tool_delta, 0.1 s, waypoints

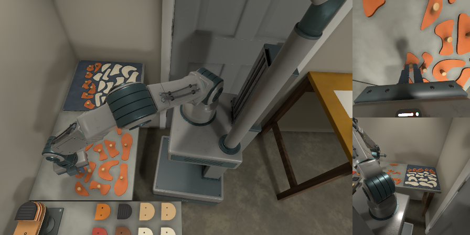R -333 859 273, 0 100 0, 92 0 39, 11. Base. Camera 1687, 7 84 54, 100 -8 0

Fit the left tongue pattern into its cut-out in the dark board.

R505502470500500500489 B500500500
